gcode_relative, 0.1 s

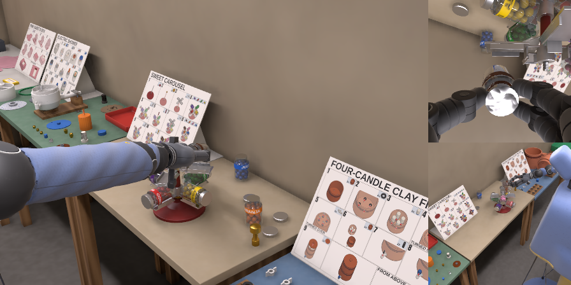R 705 -384 243, 74 56 -38, -60 80 0, 28, tips 0 -26 176, 15 24 178, -15 26 178. Base. Camera -6 -1582 899, 50 76 -41, 82 -57 -5

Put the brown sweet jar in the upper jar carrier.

G91 G1 X-18.5 Y5.1 Z-5.8 A2.4 B-2.9 C0.9 S13.4
M100 (base) 0.0 0.1 0.0
